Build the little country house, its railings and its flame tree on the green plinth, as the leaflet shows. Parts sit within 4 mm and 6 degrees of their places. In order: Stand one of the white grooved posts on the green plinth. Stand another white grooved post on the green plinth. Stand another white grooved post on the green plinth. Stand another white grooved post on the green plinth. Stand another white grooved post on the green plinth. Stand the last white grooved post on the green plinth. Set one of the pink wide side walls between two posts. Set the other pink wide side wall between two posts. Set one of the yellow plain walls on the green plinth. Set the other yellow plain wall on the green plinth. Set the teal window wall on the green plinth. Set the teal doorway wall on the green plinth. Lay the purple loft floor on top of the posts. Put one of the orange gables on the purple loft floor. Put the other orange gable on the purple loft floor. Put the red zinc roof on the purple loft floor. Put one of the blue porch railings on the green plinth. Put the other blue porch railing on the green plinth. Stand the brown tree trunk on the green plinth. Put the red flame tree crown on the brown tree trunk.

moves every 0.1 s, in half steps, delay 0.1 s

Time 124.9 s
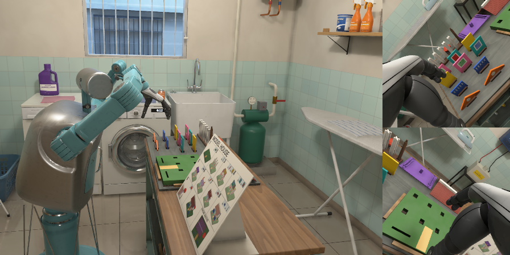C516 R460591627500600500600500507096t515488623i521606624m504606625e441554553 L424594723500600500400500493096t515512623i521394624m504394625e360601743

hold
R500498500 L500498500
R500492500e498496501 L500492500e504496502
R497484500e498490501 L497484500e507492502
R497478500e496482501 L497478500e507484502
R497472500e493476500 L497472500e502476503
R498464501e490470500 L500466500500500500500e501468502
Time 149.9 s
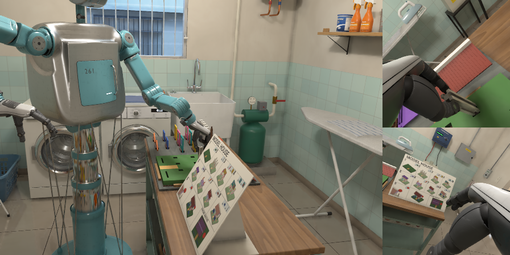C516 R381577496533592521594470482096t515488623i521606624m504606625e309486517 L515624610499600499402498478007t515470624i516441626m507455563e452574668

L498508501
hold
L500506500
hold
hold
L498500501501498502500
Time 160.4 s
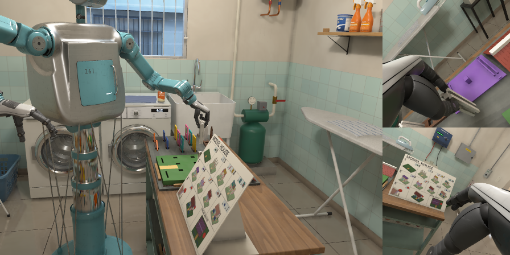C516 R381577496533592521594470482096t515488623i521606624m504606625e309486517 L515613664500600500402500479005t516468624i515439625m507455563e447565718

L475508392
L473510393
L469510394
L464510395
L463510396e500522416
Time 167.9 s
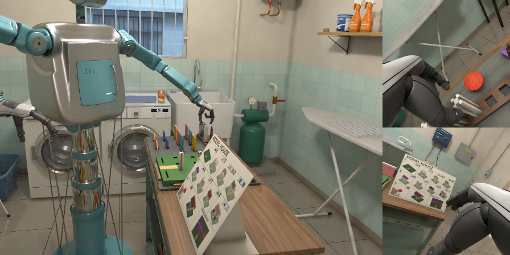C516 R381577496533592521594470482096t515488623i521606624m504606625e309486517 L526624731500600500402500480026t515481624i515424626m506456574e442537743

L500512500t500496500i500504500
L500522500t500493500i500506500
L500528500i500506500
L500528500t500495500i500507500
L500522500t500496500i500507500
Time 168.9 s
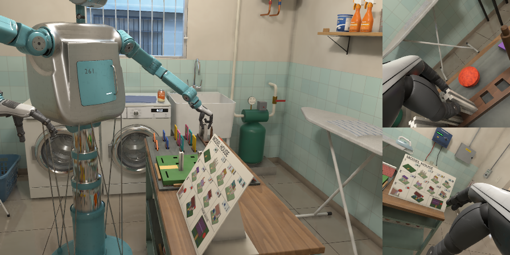C516 R381577496533592521594470482096t515488623i521606624m504606625e309486517 L526631731500600500402500480008t515471625i516439626m506456574e443543740

Lt501495498i501507497m500500499
Lt502491497i502510496m500500497
Lt501489497
Lt501489497m500500497
Li501509497m500500497
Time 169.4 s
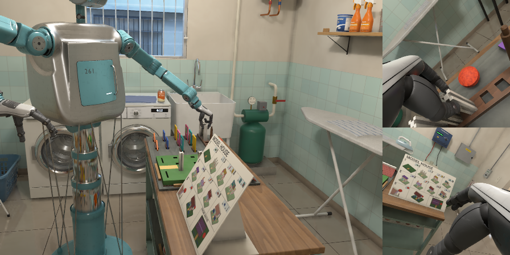C516 R381577496533592521594470482096t515488623i521606624m504606625e309486517 L526631731500600500402500480006t515470624i516442625m506456572e443543740

Lm500500497
L500498500m500500497
L500484500
L500466500m500500497
L498454491
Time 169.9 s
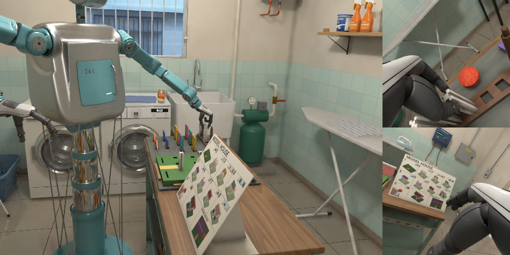C516 R381577496533592521594470482096t515488623i521606624m504606625e309486517 L526630731500600500402500479006t515470624i516441625m506456568e442542740

L497450480
L493454453m500500497e498476511
L490462426
L487474408
L486482401
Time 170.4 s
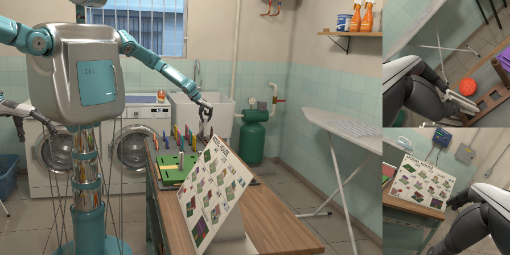C516 R381577496534592521594470482096t515488623i521606624m504606625e309486517 L524617719500600500402500480006t515470624i516441625m506456564e441537743

L485490399
L484494397
L484498395
L485500396e523548458
L484502397
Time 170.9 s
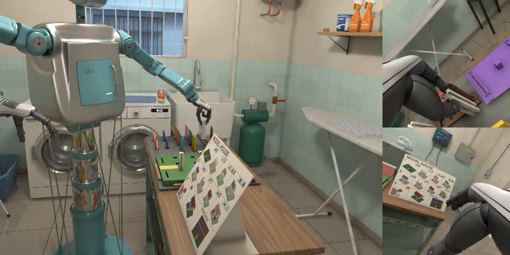C516 R381577496533592521594470482096t515488623i521606624m504606625e309486517 L520615694500600500402500479006t515470624i516441625m506456564e445546737

L484504397
L485504396
L485504396
L484506395
L483508396
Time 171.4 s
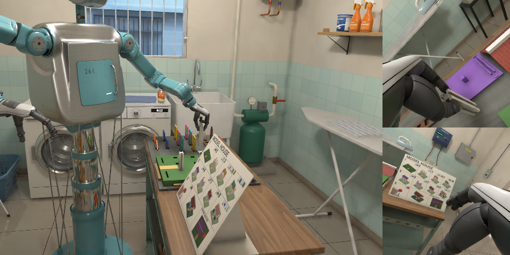C516 R381577496533592521594470482096t515488623i521606624m504606625e309486517 L516616666500600500402500480006t515470624i516441625m506456564e449561721

L484508397
L485508399e513532416
L486510404e512524419
L487514415
L492518442
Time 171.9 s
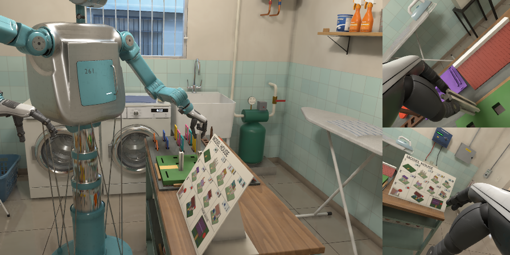C516 R381577496533592521594470482096t515488623i521606624m504606625e309486517 L512618639500600500402500480006t515470624i516441625m506456564e452572699

L493520468
L498514487
hold
hold
hold
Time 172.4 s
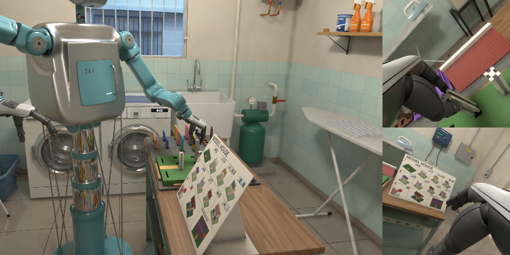C516 R381577496533592521594470482096t515488623i521606624m504606625e309486517 L511622630500600500402500480006t515470624i516441625m506456564e452574690

L498506501500500503500
L498510501501498504500
L500508500
L500506500
L500506500
L500508500
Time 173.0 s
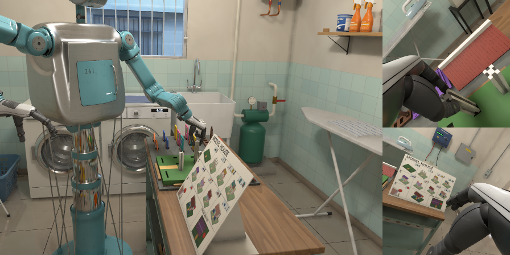C516 R381577496533592521594470482096t515488623i521606624m504606625e309486517 L510624630498600500402498479006t515470624i516441625m506456564e452574690

L499508498
L499508498
hold
hold
hold
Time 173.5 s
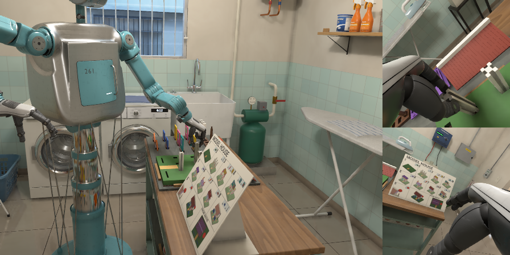C516 R381577496534592521594470482096t515488623i521606624m504606625e309486517 L510626630498600500402498479006t515470624i516441625m506456564e451575689

L500512503
L500522503
L500522500
L502516499
L500510500
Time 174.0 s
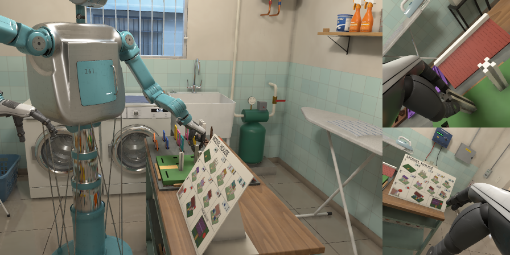C516 R381577496533592521594470482096t515488623i521606624m504606625e309486517 L510630630498600500402498479006t515470624i516441625m506456564e450575689

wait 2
L500502500
Lt501493498i501507498m500499499
L500500500t500498499i500502499m500500499
Lt500501500i500499500m500501500
Lt500501500i500499500m500501501
Lt500502500i500498500
Lt500502500i500498500
Lt500506500i499493500m500500502
Lt500506500i499491500m500500505
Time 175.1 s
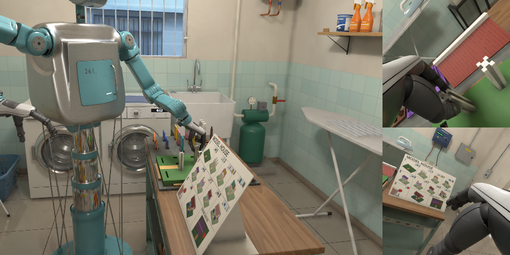C516 R381577496534592521594470482096t515488623i521606624m504606625e309486517 L510630630498600500402498479012t515473624i516437626m506456564e450575689

Lt500504500m500500504
Lt500501500i500496500m500500507
L500496500i500498500
L500482500t500504500i500495500m500500505
L500466500
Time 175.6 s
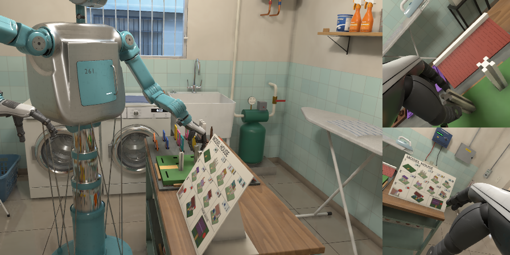C516 R381577496533592521594470482096t515488623i521606624m504606625e309486517 L510629630498600500402498479020t515478624i515428626m506456572e451575689

L501456504t500504500
L502456513
L504464539e511486542
L507476567
L511484589
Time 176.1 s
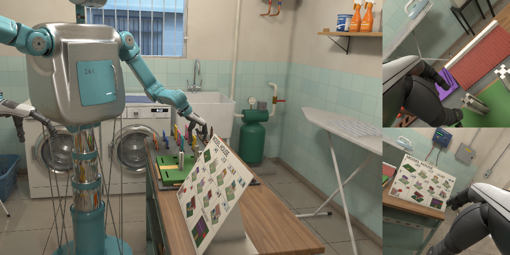C516 R381577496534592521594470482096t515488623i521606624m504606625e309486517 L511619636499600500402499479026t515481624i515425626m506456574e452573694

L512488600
L513492605500502500500
L513494605
L513494605e486446585
L514496606e488438581
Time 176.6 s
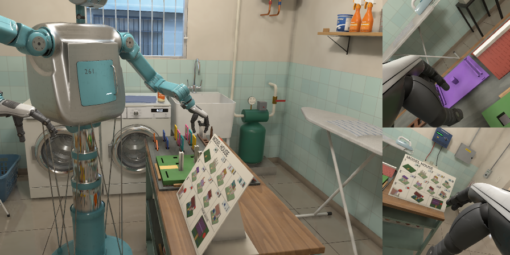C516 R381577496534592521594470482096t515488623i521606624m504606625e309486517 L514616666499600500402499480026t515481624i515425626m506456574e449561721

L512498608e486434575
L512498608
L513498605
L513498605
L513500605500500497500
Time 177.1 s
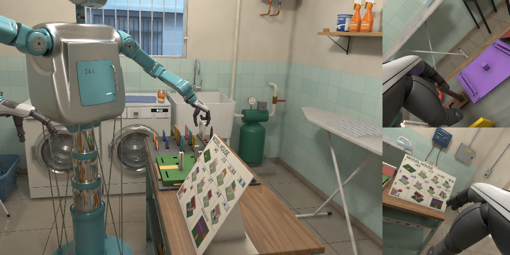C516 R381577496534592521594470482096t515488623i521606624m504606625e309486517 L518616695498600500402498480026t515481624i515425626m506456574e444544739

L513500605
L512502608
L512504608e483466520
L513506605e489470516
L512510603e497476510
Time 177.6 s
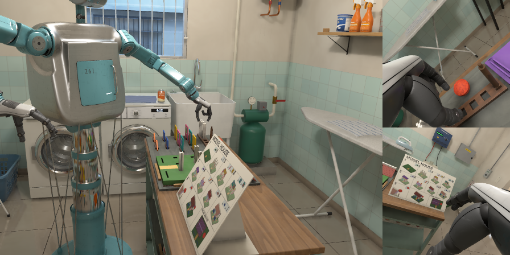C516 R381577496534592521594470482096t515488623i521606624m504606625e309486517 L522616723500600500402499480026t515481624i515425626m506456574e439533746

L511516596e505482504
L511522582e516486498
L506528552
L502530526
L502520509
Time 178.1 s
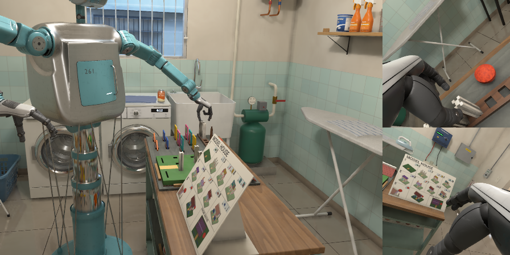C516 R381577496533592521594470482096t515488623i521606624m504606625e309486517 L524623741500600500402500480026t515481624i515425626m506456574e443531745

hold
hold
hold
L497512500t500496500i500504500
L499524498t500494500i500506500
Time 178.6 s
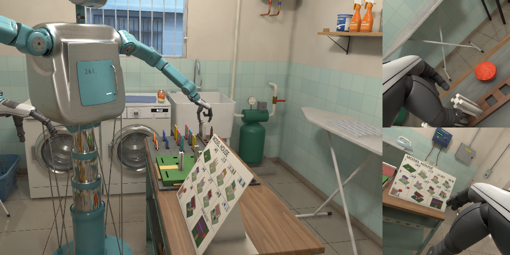C516 R381577496533592521594470482096t515488623i521606624m504606625e309486517 L524624741500600500402500480026t515481624i515425626m506456574e443532745

L500530497i500506500
L502528499t500496500i500506500
L500522500t500496500i500506500
L500516500i500506500
L498510501t500496500i500507500
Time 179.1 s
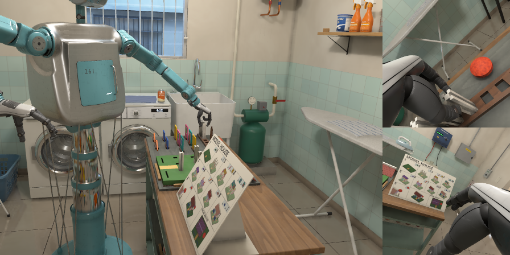C516 R381577496533592521594470482096t515488623i521606624m504606625e309486517 L524631741500600500402500480013t515474624i515435626m506456574e443538742

Lt500496500i501507500
Lt500496500i501507500
Lt500496500i501507500
L500500500t500497499i500505498
Lt500493498i501508497m500500498
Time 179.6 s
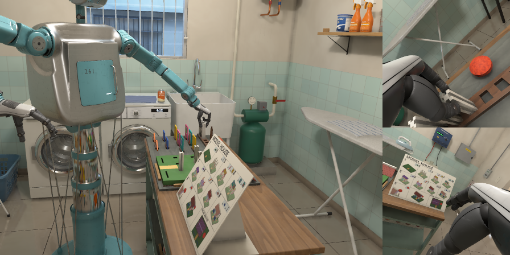C516 R381577496533592521594470482096t515488623i521606624m504606625e309486517 L524631741500600500402500480008t515472625i516441627m506456574e443538742

Lt501490497i502509496m500500497
Lm500500497
Lt501489498i502510497m500500497
Li501510497m500500497
L500496500m500500497
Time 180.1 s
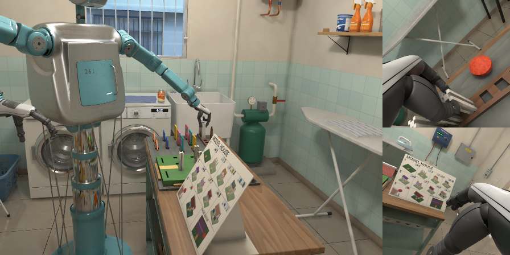C516 R381577496534592521594470482096t515488623i521606624m504606625e309486517 L523632741500600500402500480006t515470624i516442626m507456569e443538742

L501482502
L500464500t501491497m500500497
L498448494
L495438484
L490436460m500500497e459494518
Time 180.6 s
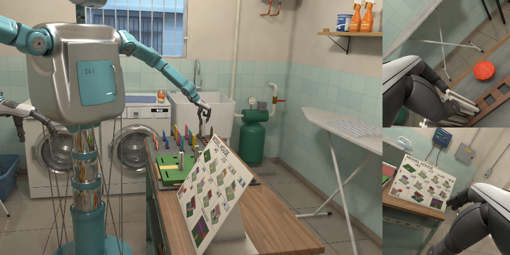C516 R381577496534592521594470482096t515488623i521606624m504606625e309486517 L523621740500600500402500480006t515470624i516442626m507456566e441530746

L481438437e438534511
L475448419e447544502
L472460409
L472474401
L471482400
